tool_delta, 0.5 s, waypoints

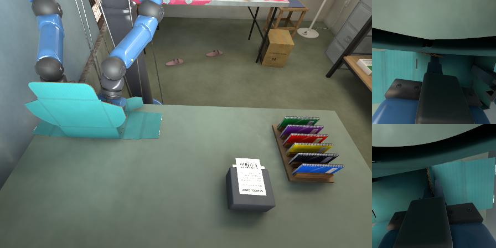R -457 596 446, -1 94 -34, -100 0 3, 7. L -291 572 419, -23 85 -47, -97 -18 15, 0. Base. Camera 1455, 1 80 60, 100 -1 0

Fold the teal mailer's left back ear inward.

R496501510500499499499 L503500503500500500500 B500500500
